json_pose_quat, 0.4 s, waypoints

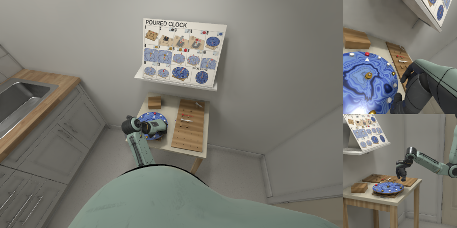R 521 -66 81, 2 -4 -100, 29 -96 4, 20, tips 23 29 128, 22 84 131, 8 53 89, -13 49 79. Base. Head -17 53. Camera 100 -22 822, 58 -18 -80, -30 -96 0
{"arm": {"position": [0.521, -0.066, 0.081], "rotation": [0.019, 0.989, 0.146, 0.005], "gripper": 0.020, "thumb": [0.023, 0.029, 0.128], "index": [0.022, 0.084, 0.131], "middle": [0.008, 0.053, 0.089], "ring": [-0.013, 0.049, 0.079]}, "base": [0.000, 0.000, 0.000], "head": [-0.300, 0.920]}

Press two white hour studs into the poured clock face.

{"arm": {"position": [0.518, -0.067, 0.080], "rotation": [0.020, 0.989, 0.145, 0.001], "gripper": 0.021, "index": [0.023, 0.084, 0.130], "ring": [-0.013, 0.049, 0.080]}, "base": [0.000, 0.000, -0.001], "head": [-0.298, 0.920]}
